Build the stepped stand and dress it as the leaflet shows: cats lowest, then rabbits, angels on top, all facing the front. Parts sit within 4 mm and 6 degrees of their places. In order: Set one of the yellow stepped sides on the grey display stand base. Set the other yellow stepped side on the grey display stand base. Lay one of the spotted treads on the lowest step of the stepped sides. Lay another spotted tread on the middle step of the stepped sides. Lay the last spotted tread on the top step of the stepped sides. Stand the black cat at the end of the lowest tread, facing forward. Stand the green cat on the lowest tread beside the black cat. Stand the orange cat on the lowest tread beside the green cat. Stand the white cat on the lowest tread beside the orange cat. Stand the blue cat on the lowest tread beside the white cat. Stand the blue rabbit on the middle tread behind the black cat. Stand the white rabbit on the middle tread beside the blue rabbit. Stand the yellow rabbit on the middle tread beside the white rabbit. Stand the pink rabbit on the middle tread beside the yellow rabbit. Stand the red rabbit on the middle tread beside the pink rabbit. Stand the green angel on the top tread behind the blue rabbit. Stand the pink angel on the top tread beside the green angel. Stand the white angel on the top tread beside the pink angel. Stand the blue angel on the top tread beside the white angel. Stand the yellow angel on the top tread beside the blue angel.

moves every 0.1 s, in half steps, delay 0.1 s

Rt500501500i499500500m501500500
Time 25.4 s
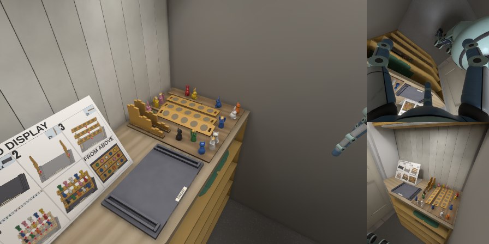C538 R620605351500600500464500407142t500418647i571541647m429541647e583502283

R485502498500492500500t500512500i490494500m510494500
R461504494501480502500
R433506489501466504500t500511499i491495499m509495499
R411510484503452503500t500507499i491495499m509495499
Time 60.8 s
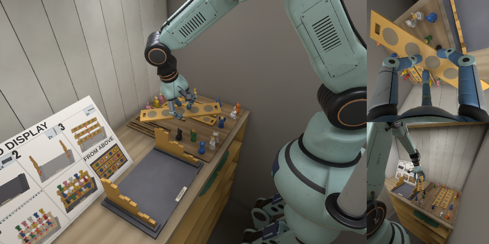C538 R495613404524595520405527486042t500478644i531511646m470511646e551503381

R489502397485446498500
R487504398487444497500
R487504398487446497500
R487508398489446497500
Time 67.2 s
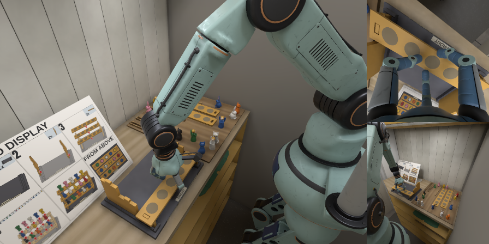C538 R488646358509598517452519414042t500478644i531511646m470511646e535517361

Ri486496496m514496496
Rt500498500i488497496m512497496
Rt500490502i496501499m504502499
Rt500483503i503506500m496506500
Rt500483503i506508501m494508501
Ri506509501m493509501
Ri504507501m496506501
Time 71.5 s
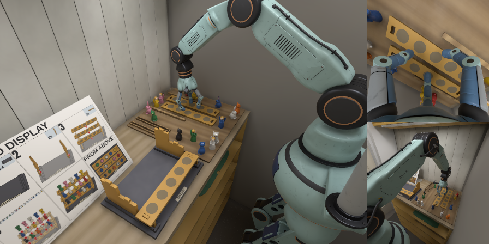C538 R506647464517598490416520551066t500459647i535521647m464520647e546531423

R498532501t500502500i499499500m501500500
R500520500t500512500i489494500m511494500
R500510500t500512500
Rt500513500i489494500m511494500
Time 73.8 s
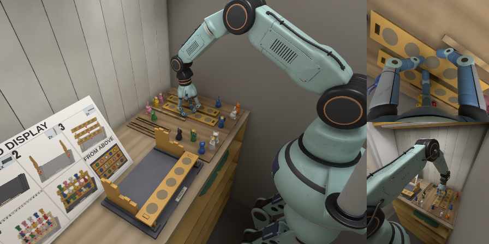C538 R506654464517598490416520551038t500484642i530510647m469511647e544535424

R500418500
R501402498
R499392488500496500500
R493398473500488500500
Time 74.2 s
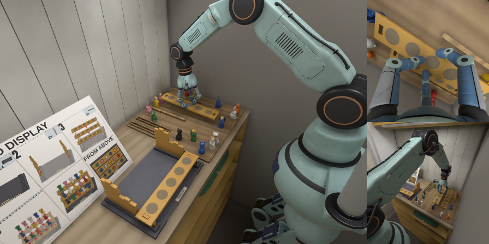C538 R506636463517598490416519551038t500484642i530510647m469511647e549523419

R483420444501476502500
R477444419499464504500
R473466404499454504500
R470484396499452504500
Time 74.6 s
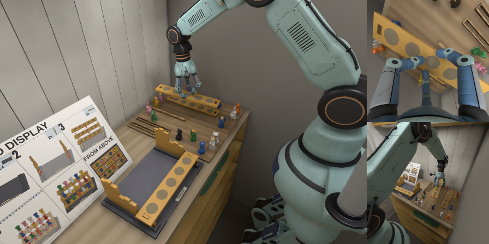C538 R502621453516599493408517536038t500484642i530510647m469511647e551514410

R468492395501452504500
R468494395501452502500
R468492393501450502500
R468492393501450502500
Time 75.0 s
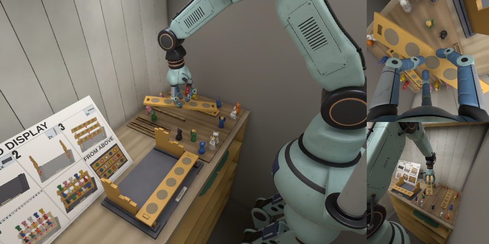C538 R495618430515599500401515501038t500484642i530510647m469511647e551507397

R468492395500450500500
R468494395500452500500
R468494395500452500500
R470492394499450498500
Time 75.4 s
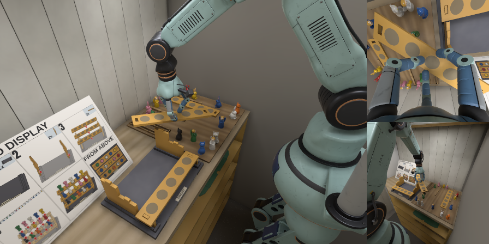C538 R488617407513599506408514464038t500484642i530510647m469511647e550505386

R470492394501450498500
R468494395501452498500
R468494395501452498500
R469498399503454495500
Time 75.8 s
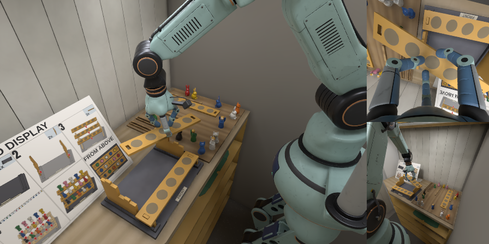C538 R480615381511599513431517430038t500484642i530510647m469511647e546506372

R474530418501462496500
R483562444501474498500
R490568472500486500500
R498552492
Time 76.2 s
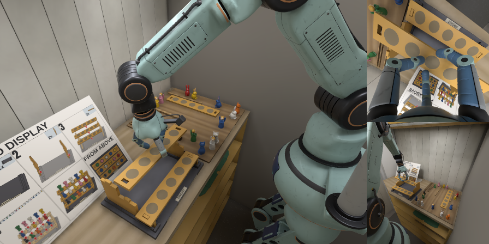C538 R475624365510598518451520415038t500484642i530510647m469511647e539512365

R502530499
hold
hold
hold
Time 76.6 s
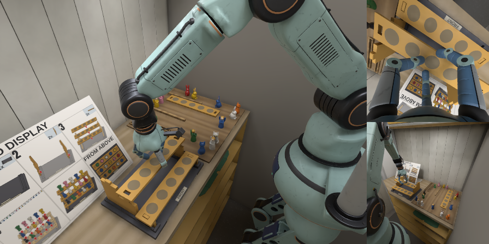C538 R475629365509598517452520415038t500484642i530510647m469511647e538514365

hold
hold
hold
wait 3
R496510501503502497500
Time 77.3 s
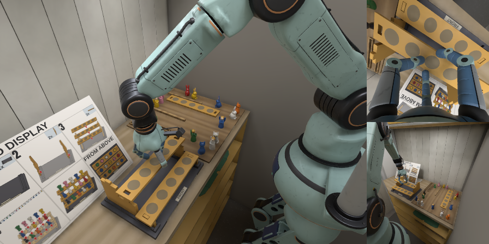C538 R475629365509598517452520415038t500484642i530510647m469511647e538514365

R492520502505502497500
R492522500505502497500
R494520500
R498516501502500499500
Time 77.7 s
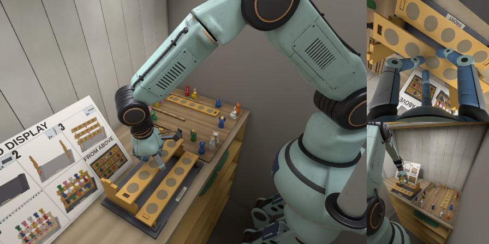C538 R474633365512597520451523416038t500484642i530510647m469511647e534518364

R500514500
R499512498
R499512498
R500506500
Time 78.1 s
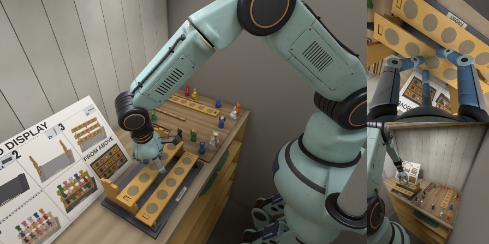C538 R474636365512597521451524416038t500484642i530510647m469511647e533519363

hold
hold
R500502500
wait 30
Rt500498501i485495495m515495495
Rt500489503i494500498m507500498
Rt500479504i503506500m497506500
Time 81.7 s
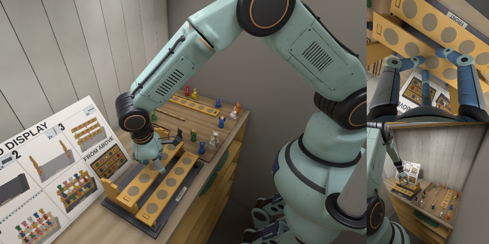C538 R474636365512597521451524416038t500483643i530508646m469510646e533519363

Rt500478503i507509500m494508500
Ri508509501m493509501
Ri505511500m494509500
Ri501506500m499505500
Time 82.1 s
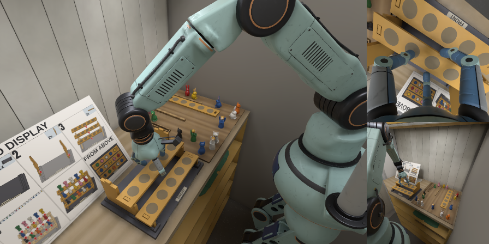C538 R474637365512597521451524416065t500460646i537518647m463519647e533520363

Rt500499500i499503500m501502500
R500488500
R501466502i499499500
R504442509500504500500
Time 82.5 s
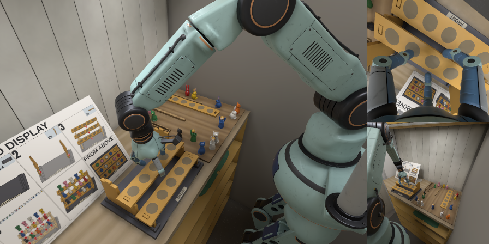C538 R474635365512597521451524416067t500459646i536521647m464521646e533519363

R510422522501510502500
R520426544499518504500
R531450570500528506500
R538480589500536506500
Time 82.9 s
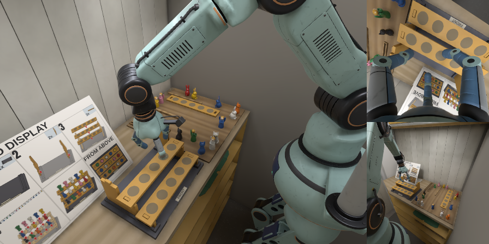C538 R477620372511597519442522421066t500459646i536521646m464521647e541511367

R539504593498538507500
R539518593498538507500
R541524593500538506500
R541524593499538504500
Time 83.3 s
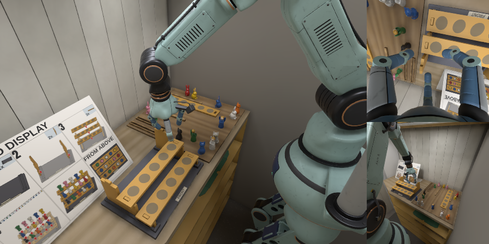C538 R487622395511598514419517444066t500459646i536521646m464521647e548505379

R539524593497538505500
R539524593499538504500
R541524593499538504500
R541524593499538504500
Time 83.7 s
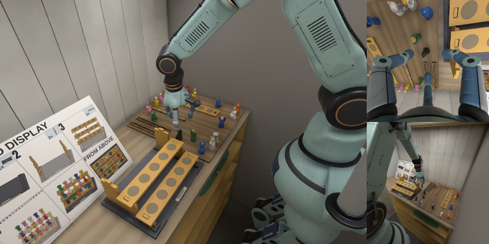C538 R496627415511599509406513469066t500459646i536521646m464521647e550505390

R542524595499540504500
R539524593499540504500
R539524593499538502500
R540522591499538502500
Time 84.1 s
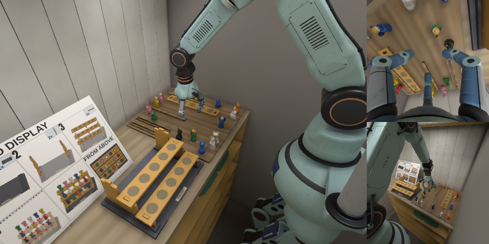C538 R505632436510599504400510498066t500459646i536521646m464521647e552508401

R540522591499538502500
R539524593498538501500
R540524595498538501500
R539524593498538501500
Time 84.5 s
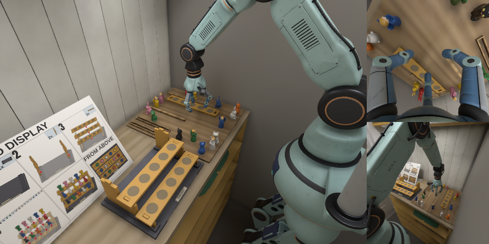C538 R514637456509600499404509527066t500459646i536521646m464521647e554514414

R540524591498538501500
R535520580500534500500
R527514561500526500500
R516510535500516500500
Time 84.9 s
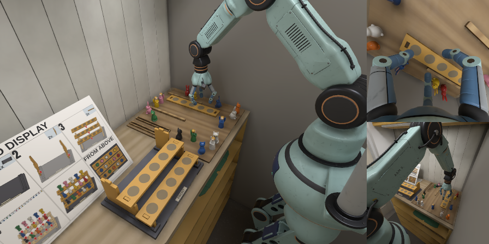C538 R521641472508600496413509548066t500459646i536521646m464521647e556520423

R506504515
hold
hold
hold
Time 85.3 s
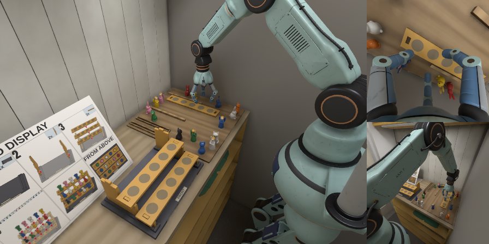C538 R522642475508600495415509552066t500459646i536521646m464521647e557522426

R498516499
R498532501
R500546500
R500550500
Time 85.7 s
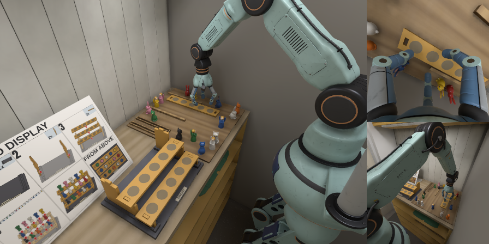C538 R522648475508600495415510552066t500459646i536521646m464521647e556525428

R500542500
R500528500t500505500i495497500m505497500
R500514500t500512500i490494500m510494500
R500506500i490494500m510494500
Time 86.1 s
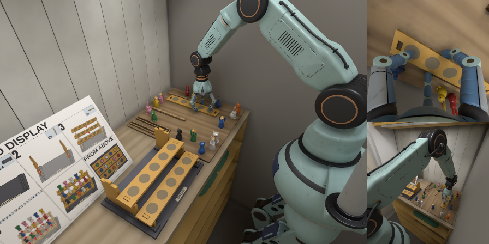C538 R522655475508600495415509552058t500464646i532519647m467519647e554529430

Rt500512500i490494500m510494500
R499502498499500498500i494498500m502500500
R501504498t500501499i494498498m506498498
Rt500502498i490495496m511495496
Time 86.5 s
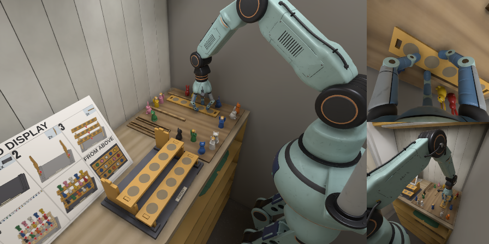C538 R522655475508600496415509552047t500475646i529516648m468517648e554529430

Rt500505497i485492494m517492494
hold
R502502499
hold
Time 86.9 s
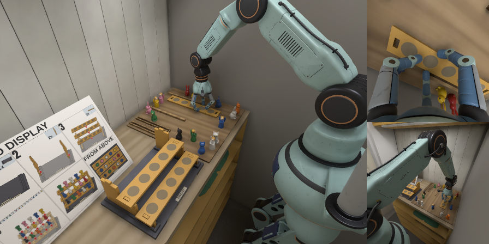C538 R522655475508600495415510552042t500479644i530512646m469513646e554529430

Ri484497495
hold
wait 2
R502502499504500507500
R503502497507500513500
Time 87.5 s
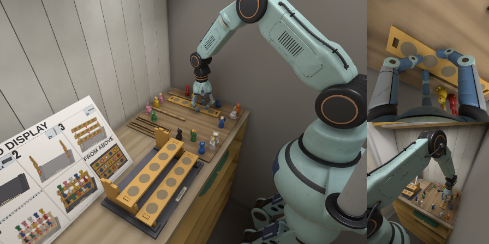C538 R522655475509600495415510552041t500480643i530511646m469512646e554529430

R503502497508500514500
R504498499508500514500
R502480499506500509500
R500454500
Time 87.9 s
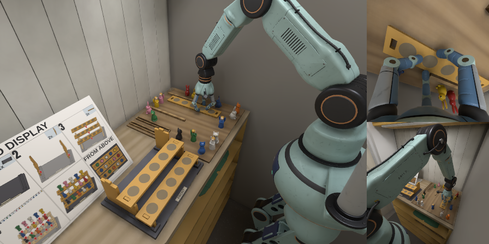C538 R522655474499600501415498552041t500480643i530511646m469512646e557525428

R500426500
R500404500
R501396498t500504499i492497498m508497498
R499396496t500497504i504503505m497502505
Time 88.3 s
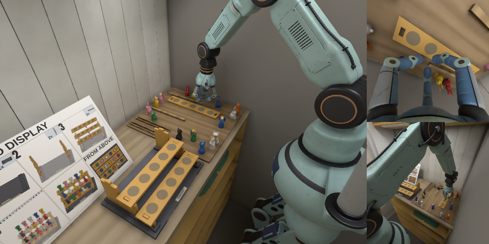C538 R522640474497600503415496552022t500480643i516509642m483509642e561516423

R493402489498494501500t500497504i505503505
R486404477498488501500t500497502i503502503m497502503
R474420457499478498500t500506498i493496497m507496497
R462438435499468498500t500500501i501500501m500501500
